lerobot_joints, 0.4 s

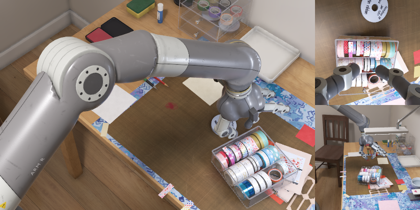R joints -54 58 -24 68 6 56 -14, 640 457 163, 19 4 -98, 86 47 18, 25, tips 0 -25 176, 30 124 157, 0 23 178, -30 124 157. Torso joints 802. Camera 394 -210 1170, 2 59 -80, 100 -3 1
{"j1.pos": -53.5, "j2.pos": 58.3, "j3.pos": -24.3, "j4.pos": 68.0, "j5.pos": 5.7, "j6.pos": 55.8, "j7.pos": -14.3, "grip.pos": 16, "thumb_x.pos": 0.0, "thumb_y.pos": -24.9, "thumb_z.pos": 175.8, "index_x.pos": 30.3, "index_y.pos": 124.2, "index_z.pos": 157.2, "middle_x.pos": 0.0, "middle_y.pos": 23.2, "middle_z.pos": 177.8, "ring_x.pos": -30.3, "ring_y.pos": 124.4, "ring_z.pos": 157.0, "t1.pos": 801.9}

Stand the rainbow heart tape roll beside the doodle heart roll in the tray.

{"j1.pos": -53.9, "j2.pos": 58.1, "j3.pos": -24.7, "j4.pos": 68.3, "j5.pos": 5.8, "j6.pos": 56.3, "j7.pos": -14.5, "grip.pos": 16, "thumb_x.pos": 0.0, "thumb_y.pos": -24.8, "thumb_z.pos": 175.5, "index_x.pos": 30.3, "index_y.pos": 123.7, "index_z.pos": 157.7, "middle_x.pos": 0.0, "middle_y.pos": 22.5, "middle_z.pos": 177.7, "ring_x.pos": -30.3, "ring_y.pos": 124.3, "ring_z.pos": 157.5, "t1.pos": 803.0}
